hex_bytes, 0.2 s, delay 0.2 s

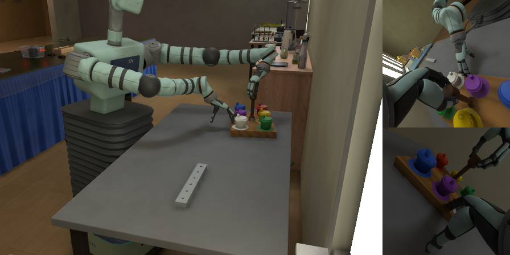R 148 532 1512, 3 100 -1, 99 -3 -10, 81, tips 13 -10 103, 18 89 104, 3 90 105. L 294 412 1544, -1 100 -1, 62 1 79, 25, tips 16 -21 104, 21 -58 105, 6 -59 105. Base. Camera 575, 0 35 94, 100 0 0

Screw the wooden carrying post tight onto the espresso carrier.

8008008008008008000008008008008008008008008008008038048068077FB801E13800800800800800800800800800800800800
